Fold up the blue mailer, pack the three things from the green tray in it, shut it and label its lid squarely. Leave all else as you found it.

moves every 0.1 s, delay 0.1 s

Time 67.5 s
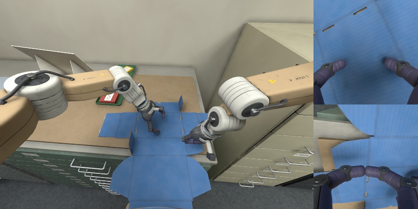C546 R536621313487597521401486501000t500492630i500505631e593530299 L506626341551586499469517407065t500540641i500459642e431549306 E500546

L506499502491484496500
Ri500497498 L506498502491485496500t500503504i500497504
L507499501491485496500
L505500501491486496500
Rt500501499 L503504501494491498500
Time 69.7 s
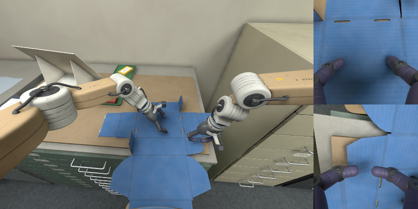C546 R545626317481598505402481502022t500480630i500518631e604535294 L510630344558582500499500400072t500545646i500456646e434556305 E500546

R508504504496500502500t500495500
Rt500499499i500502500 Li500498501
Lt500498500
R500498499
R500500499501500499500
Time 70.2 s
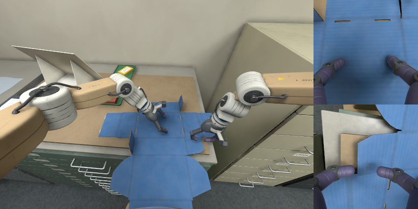C546 R548628319479598500402479502033t500475630i500524631e605536294 L510630344558582500500501400072t500545646i500457647e434556305 E500546

R501506499500500497500
R501512499500500496500 Li500497501
R499514499500500497500e490505507 Lt500498500
R497513499500500498500
R494507499
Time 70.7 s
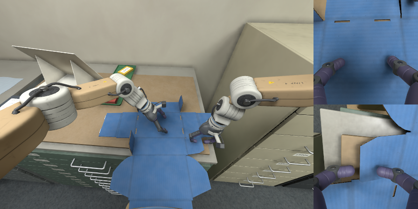C546 R549633318483599500401483502033t500475630i500524631e602538296 L510630344558582500500501400072t500545646i500457647e434556305 E500546

R491502499501500501500
R490499499500500505500
R492496499500500509500t500500502
R494492499500500515500
R495489499500500519500
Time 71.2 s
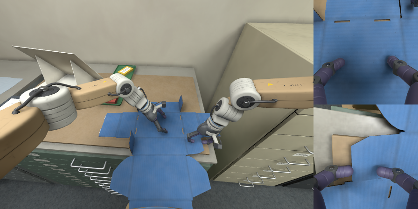C546 R545633319473596501404473502036t500472631i500524631e606540294 L510630344558582500500501400072t500545646i500456647e434556305 E500546

R495486499500500520500t500505500
R494483499501500521500
R491483499501500521500t500507499
R487483500500500520500t500507499
R482483501500499516500t500507499
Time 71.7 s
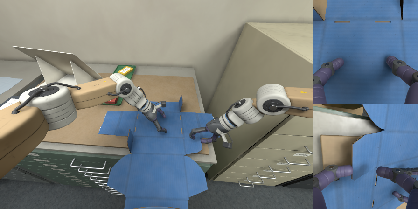C546 R542625318442581501419442503034t500474630i500524631e619544283 L510630345558582500500501400072t500542646i500453647e433556305 E500546

R477484501501499510500t500506499
R475487499500500505500e493499507 Lt500497500i500507500
R473490499t500501499 Lt500493499i500513499
R471496499500500498500 Lt500491499i500516499
R469502499500500495500t500498500
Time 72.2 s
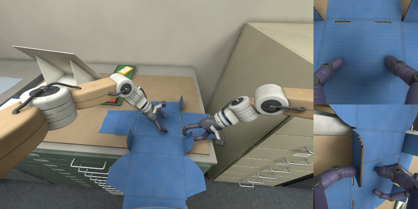C546 R529620319436577501424436502029t500479629i500524631e615544286 L510630344558582500499501400067t500540645i500457646e434556305 E500546

R470508498500500495500 Lt500496500i500511500
R474512498501500497500t500497501 Lt500500501i500505500
R479516499501500496500 Lt500501501i500502501
R484518499500500496500 Lt500503501i500500501
R490512498500500497500t500498502 Li500499500
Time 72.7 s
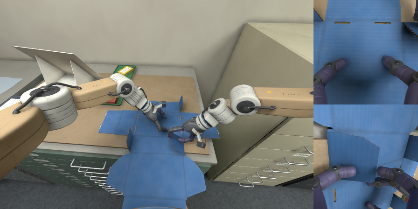C546 R518626319441581501419441502031t500477629i500524631e605547293 L510630344558582500499500400061t500538646i500460646e434556305 E500546

Lt500504500i500498500
Rt500498502
R500500498t500498501 Lt500505501i500498501
R505492495502502497500 Lt500505501i500497501
R511484492504503493500e507482498
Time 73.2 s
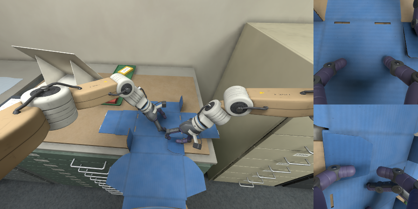C546 R518627318445583502417445502032t500475631i500524631e602547295 L511630344558581500499500400062t500538645i500460646e434556305 E500546

R517481490506503491500e507477498
R520485490506503491500
R521491490506503489500t500501500 Lt500505501
R521496491505503486500t500501499i500499500
R514498494505502485500t500504498i500495498
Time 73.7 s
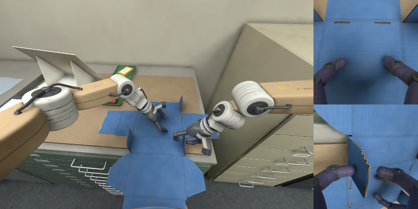C546 R528623314462592514408462502033t500475631i500524631e604538294 L510631344558582500499500400062t500538646i500460646e435556305 E500546

R507498496504501484500t500505500i500495500
R503498497504501484500t500504500
R502498498504501485500t500499500i500499500
R502498498503501490500t500502499i500495498
Rt500499499i500498499
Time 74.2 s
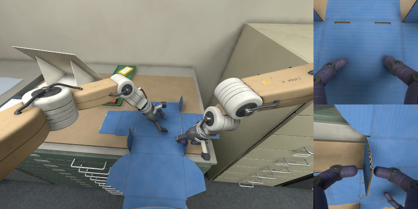C546 R532622313485597520401484502025t500478630i500519630e592532300 L511631344558581500499500400062t500538646i500460646e435556305 E500546

Rt500503499i500493498
Rt500501500i500499500
Rt500504499i500496499
Rt500500501i500501501
Rt500502499i500496499
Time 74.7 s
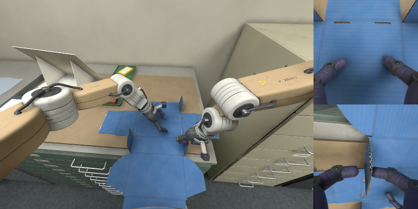C546 R532622313487597521401486503016t500482629i500514629e589531300 L511631344558581500499500400062t500538646i500460646e435556305 E500546

Rt500502501i500501502
Rt500503500i500497500
Rt500504501i500499501
Rt500500501i500500501
Rt500502499i500497499
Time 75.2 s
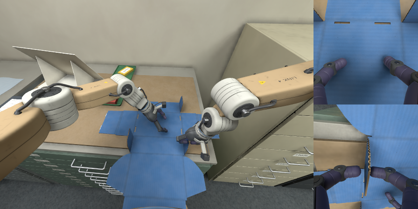C546 R532622313487597521401486503011t500485630i500512630e589531300 L511631344558581500499500400062t500538646i500460646e435556305 E500546

Rt500502501i500499501
Rt500503499i500496498
Rt500502501i500500501
Rt500502499i500497499
Rt500504500i500497501
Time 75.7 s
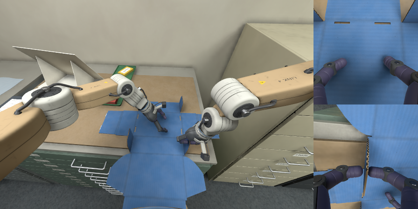C546 R532622313487597521401486503006t500488630i500510630e589531300 L511631344558581500499500400062t500538646i500460646e435556305 E500546

Ri500496501
Rt500504501i500496501
Rt500499500i500499499
R499499499t500502498i500495496
Rt500505496i500491493
Rt500507495i500490493
Rt500507496i500490494
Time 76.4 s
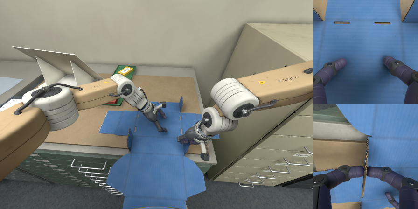C546 R532623313487597521401486503000t500491629i500507629e589532301 L511631344558581500499500400062t500538646i500460646e435556305 E500546

hold
hold
R495497502500503500500
R491495505500505500500i500489494
R492493508499504499500e490494502
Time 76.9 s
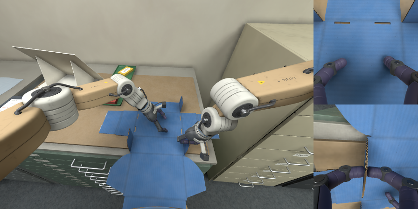C546 R531622313487597521401485504000t500492629i500507629e588531301 L510631344558581500499500400062t500538646i500460646e435556305 E500546

R496492510e497493500
R499492514499500500500e502495499
R500492517498500501500e504495498
R501493520496500501500
R501494522493499501500
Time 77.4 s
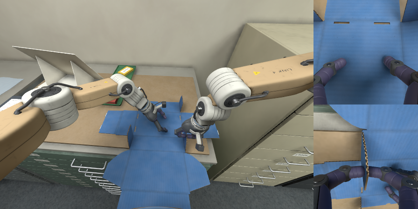C546 R530618320488598518401486508000t500492629i500507630e586527301 L510630344558581500499500400063t500539646i500459646e434556305 E500546

R500497524489498501500
R500500525485498501500
R501503524484498501500
R501506523483498501500
R501510520483498501500
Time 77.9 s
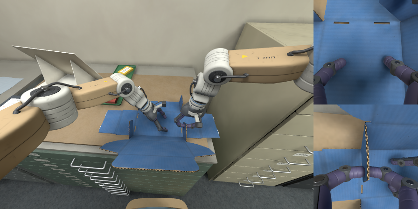C546 R531617330486599496401487508000t500492629i500507630e581528303 L510630344558582500499500400063t500539646i500459646e434556305 E500546

R500512519485498501500
R499513518491498501500e442523497
R499512514498499501500e467518496
R501503501505501500500e511499502
R501491489510501500500
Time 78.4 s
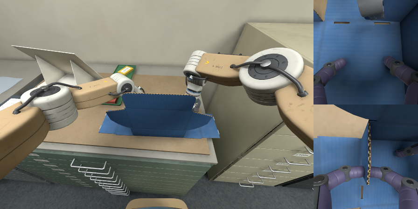C546 R532623339485595474401486508000t500492629i500507630e557537303 L511630344558581500499500400063t500539646i500459646e435556305 E500546

R499483478514501499500
R498483473516501499500t500505497i500490494
R498487475515502500500t500502499i500495498
R498492482511502500500t500500499i500501500
R502497502510501500500t500498500i500502500
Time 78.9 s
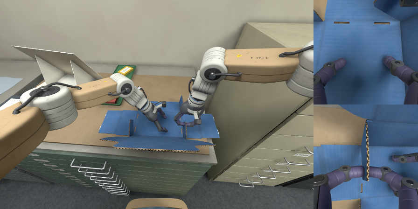C546 R531617330486599501401486508000t500491629i500507630e583529302 L510630344558581500499500400063t500539646i500459646e434556305 E500546

R506501526511501500500t500501499i500500499e503497499
R507504538509501500500t500499500i500501500e496501501
R504505538507501500500t500498500i500503500
R502506535506501499500t500488501i500513501
R501506535506501499500t500495501i500507501
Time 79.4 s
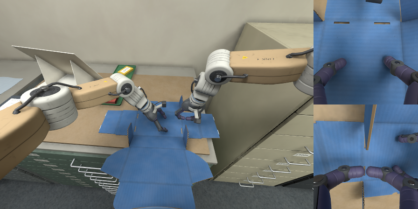C546 R533619345487598516401486508004t500489629i500510630e581530302 L511630344558581500499500400063t500539646i500459646e434556305 E500546

R501506535506500500500t500491500i500510500
R501505534506500500500t500495501
R501503524505500500500
R500501509t500498500
hold
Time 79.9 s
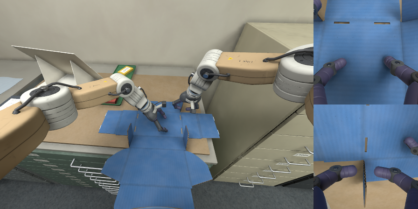C546 R535622361488596525401486507027t500478631i500521630e575534303 L511630344558581500499500400063t500539646i500459646e434556305 E500546

hold
R500499499
R500499499
R500499503501501499500t500502500i500499500
R501499517504501499500t500504499i500496498
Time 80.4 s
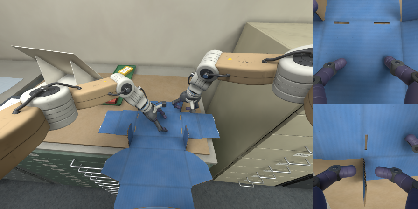C546 R534622362488596526401486508027t500478630i500521630e574534304 L511630344558581500499500400063t500539646i500459646e434556305 E500546

R501499530506500500500t500501500i500499500
R501499536507501500500t500503499i500496499
R501499532507501499500t500505498i500493497
R501498519t500500501i500500501
R500498505502500500500t500500501i500499500
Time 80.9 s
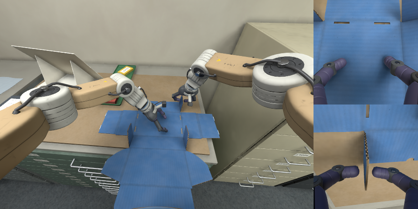C546 R536622377490593534401486507016t500483628i500515628e563539304 L511630344558581500499500400063t500539646i500459646e434556305 E500546

R500498499i500503502
Rt500499500i500500501
Rt500502499i500496499
Rt500501500i500500501
Rt500504499i500496498
Rt500501501i500500501
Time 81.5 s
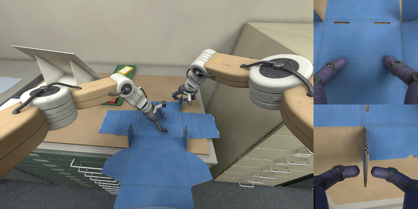C546 R535622378489593535401486507016t500483629i500516630e563539304 L511630344558581500499500400063t500539646i500459646e434556305 E500546

Rt500502500i500496499
Rt500499501i500501501
Rt500502499i500496499
Rt500499500i500500501
Rt500503499i500496499
Rt500501501i500500501
R499499498t500502500i500497499
Rt500500501i500501501
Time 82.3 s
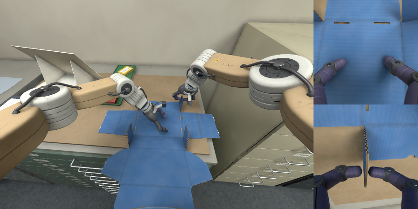C546 R535622378489593535401486507009t500486630i500512630e563540304 L511630344558581500499500400063t500539646i500459646e434556305 E500546

Rt500502499i500496499
Rt500500501i500500501
Rt500503498i500496498
Rt500504501i500496501
hold
R500498497t500504501i500497502
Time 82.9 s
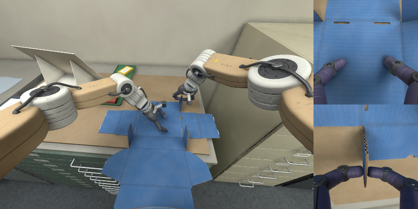C546 R535622378489593535401486507001t500490630i500507630e563540304 L511630344558581500499500400063t500539646i500459646e434556305 E500546

Rt500500499i500498499
Rt500503497i500494495
Rt500506495i500489492
Ri500490493
Rt500507496i500490494
R500498496
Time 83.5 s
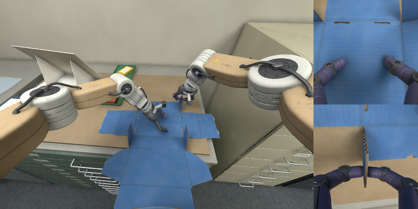C546 R535622378489593535401486507000t500491629i500506629e563540304 L511630344558581500499500400063t500539646i500459646e434556305 E500546

R498496493
R496494490499500500500
R497493486
R498493483498500501500
R499493479497499501500
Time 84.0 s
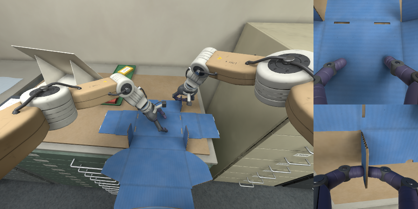C546 R534620373489593534401486507000t500491630i500506629e567536304 L511630344558581500499500400063t500540646i500460646e434556304 E500546

R498493476497499500500e513489500
R498496473497500500500e511490499
R498499472495500500500
R498503472491499501500
R498507473488498501500
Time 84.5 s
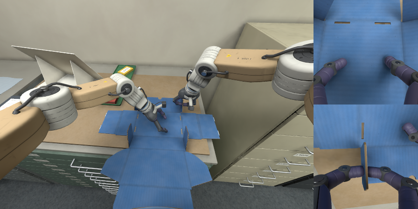C546 R533619362489596527401486507000t500491630i500506629e574532303 L511630344558581499499500400063t500540646i500460646e434556305 E500546

R498510474487498501500
R498513477487498501500
R499514480488498501500
R499513484490499501500 L493501498500501499500t500499497i500500501
R499509489 L480488501500504493500t500495496i500506500
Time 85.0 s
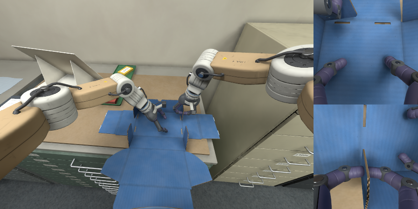C546 R532625352486599507401486507000t500491629i500506629e570535304 L510630344559581499498500400065t500541646i500460646e433556305 E500546

L469475504500505487500t500489496i500514499e460495501
L469469503499504484500t500489496i500518497
L472471501499502483500t500506499i500492499
L476473500499501483500t500506494i500497485
L479475500498500483500t500502491i500497486
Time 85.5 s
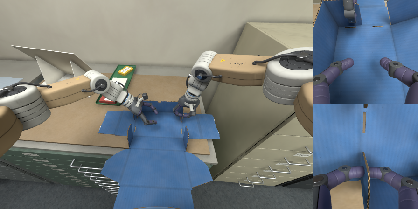C546 R532625350486599505401486507000t500491629i500506629e571536304 L497618346576565495493500400050t500535641i500468645e416555304 E500546

L482481500495497485500t500494493i500499496
L485487501492495487500t500497499i500499503
L486490501490495487500t500502502i500502497
L487490501490495487500t500496496i500502494
L487491501490496488500t500498495
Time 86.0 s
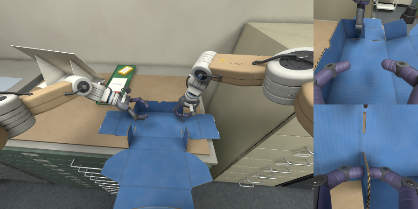C546 R532625350486599505401486507000t500491629i500506629e570536304 L488609348591542494500487401046t500533634i500470632e404561299 E500546

L487491501490496488500t500497496i500501498
L487490501490496488500i500504500
L488492500491496488500t500499500i500505500
L493498500493497489500
L497504499495497490500t500496499i500502499
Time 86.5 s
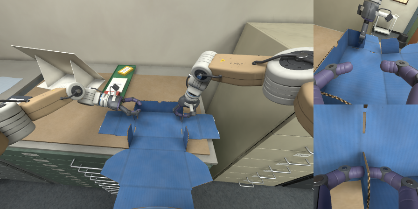C546 R532625350486599505401486507000t500491629i500506629e571536304 L482606349598521495502470405039t500530630i500474631e404565297 E500546

L500506498497497491500t500494499i500504498
L500506497498497491500t500499500i500501500
L500506498499498493500t500498499i500505498
L500506498499499496500t500501500i500500501
L501507498500499497500t500499500i500498501
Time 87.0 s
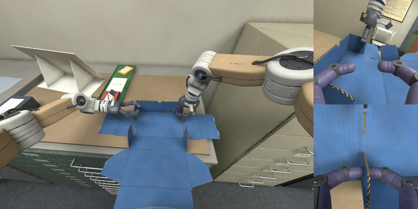C546 R532625350486599505401486507000t500491629i500506629e570536304 L481609350600508498501467406030t500526629i500479629e408570297 E500546

Rt500505498i500493497 L501509497499498497500t500500501i500495502
Rt500501499i500498499 Li500493502
Rt500498500i500501500 Li500491502
Rt500496500i500503500 L500507497i500490503
Rt500493500i500508500 Li500488503
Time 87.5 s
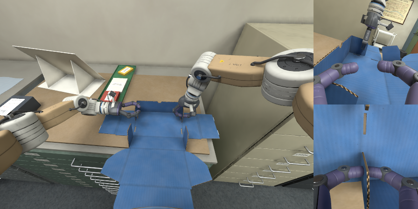C546 R532626351486599505401486507002t500489630i500507630e570537305 L482609351600506500502469405028t500526630i500481629e409572297 E500546

Rt500493500i500509500 Li500487503
Rt500497500 Li500486503
Ri500503501 Li500486502
R501495499t500497500i500505501 Li500486502
R503485496 Li500487501
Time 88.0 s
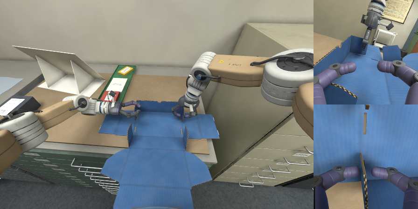C546 R532626351486599505401486507016t500483630i500516630e570537305 L482609351600506500502470405031t500525630i500477631e408572297 E500546

R504478490t500496500i500505500 Li500487501
R504479481501500500500
R503483473t500497500i500503500
R503486470502500500500
R503488474i500501500
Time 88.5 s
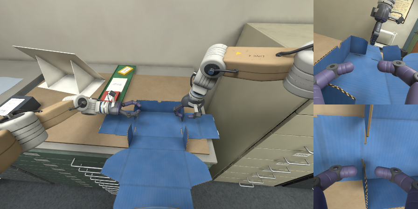C546 R534616341486599508401486507028t500478630i500522631e582530303 L481609351600506500502471404035t500526630i500474631e408572297 E500546

R502492485
Li500491501
hold
hold
Li500492501
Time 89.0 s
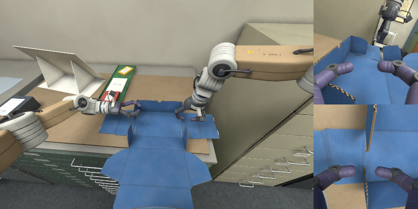C546 R534614337486599508401486507028t500477630i500522631e585529302 L482609351600506500502471404035t500526630i500474631e408572297 E500546

hold
R500500499
Li500493501
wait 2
R498502482503501499500t500502500i500499499e508498498 Li500493501
R495505465506501499500t500504499i500495498e513500497 Li500493501
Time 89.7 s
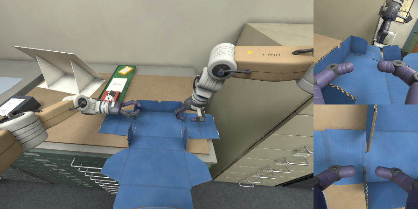C546 R534615337486599508401486507028t500477630i500522631e585529302 L481609351600506500502471404035t500526630i500474631e408572297 E500546

R494506456508501500500t500502500i500498500e512501497
R494506461507501500500t500503499i500495498
R497504474t500502501i500499501
Rt500501499i500497499 Li500493502
Rt500500501i500500502
